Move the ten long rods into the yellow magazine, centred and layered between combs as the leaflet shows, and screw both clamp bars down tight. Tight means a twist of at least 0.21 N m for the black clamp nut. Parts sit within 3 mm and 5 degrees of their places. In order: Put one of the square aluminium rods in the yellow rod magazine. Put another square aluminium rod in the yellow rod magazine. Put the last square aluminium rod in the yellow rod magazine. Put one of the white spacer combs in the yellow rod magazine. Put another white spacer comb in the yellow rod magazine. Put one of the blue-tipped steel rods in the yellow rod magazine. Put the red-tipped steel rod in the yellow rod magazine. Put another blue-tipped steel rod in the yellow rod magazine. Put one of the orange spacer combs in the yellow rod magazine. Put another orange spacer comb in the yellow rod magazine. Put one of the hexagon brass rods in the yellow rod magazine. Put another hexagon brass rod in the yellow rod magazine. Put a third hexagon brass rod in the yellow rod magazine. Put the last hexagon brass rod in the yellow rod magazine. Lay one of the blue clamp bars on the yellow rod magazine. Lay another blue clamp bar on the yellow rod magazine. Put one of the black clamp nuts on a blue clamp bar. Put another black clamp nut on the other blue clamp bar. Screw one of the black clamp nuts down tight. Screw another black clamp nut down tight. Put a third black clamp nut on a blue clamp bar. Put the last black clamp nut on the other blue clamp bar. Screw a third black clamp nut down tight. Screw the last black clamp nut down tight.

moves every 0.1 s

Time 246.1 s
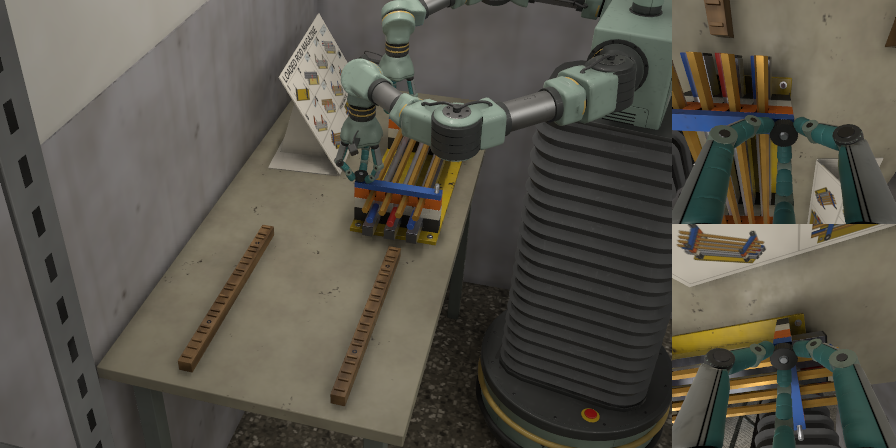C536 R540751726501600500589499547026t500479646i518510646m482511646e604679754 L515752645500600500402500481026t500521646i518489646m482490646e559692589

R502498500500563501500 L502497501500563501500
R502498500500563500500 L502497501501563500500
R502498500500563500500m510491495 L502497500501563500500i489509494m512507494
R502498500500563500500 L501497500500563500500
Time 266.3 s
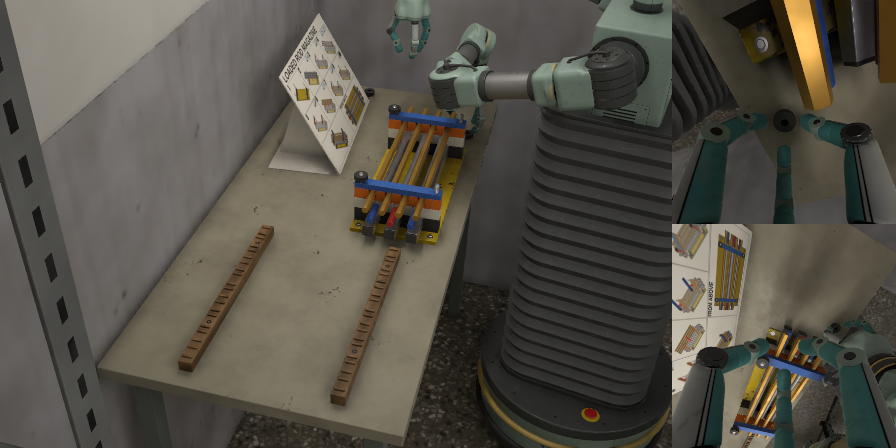C536 R550723753499600500591500459039t500472646i524514646m476514646e618660775 L593775744500600500401500512042t500529646i526486646m475486647e569713678

L501523500e503511500
L500517499
L500510499t500496500i496501500m504502500
Li496502500m505503500
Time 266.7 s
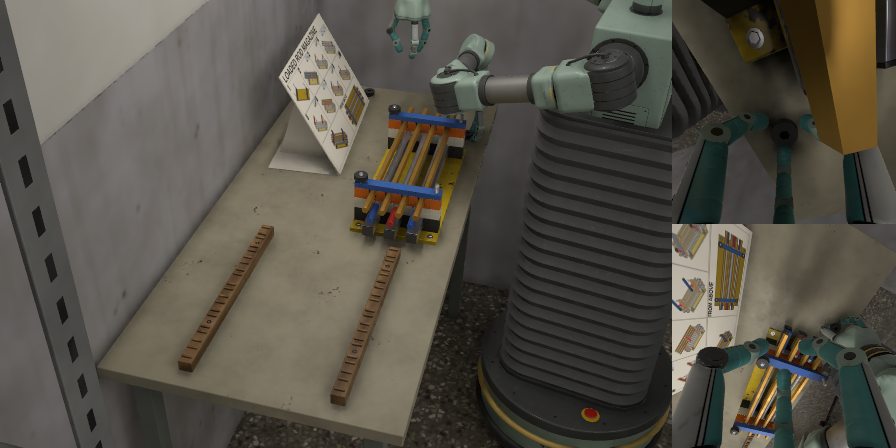C536 R550723753499600500591500459039t500472646i524514646m476514646e618660775 L592781744500600500401500511039t500527646i524486646m477486647e570717678

L501501499t500495500i496502500
Lt500495500i496502500m505503500
Lt500496500i496502500m505503500
Lt500495500i496502500m505503500
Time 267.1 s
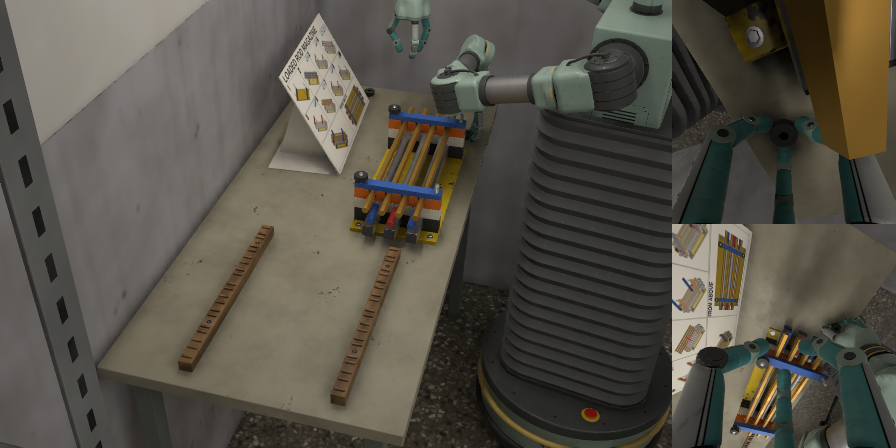C536 R550723753499600500591500459039t500472646i524514646m476514646e618660775 L593781744500600500401500511028t500522647i520488647m481489647e570717678

Lt500501500i498501500m501500500
Lt500496498i495503497m506503497
Lt500492496i490506495m511506494
Lt500488495i486508493m515508492
L500497499i487507494m514508493
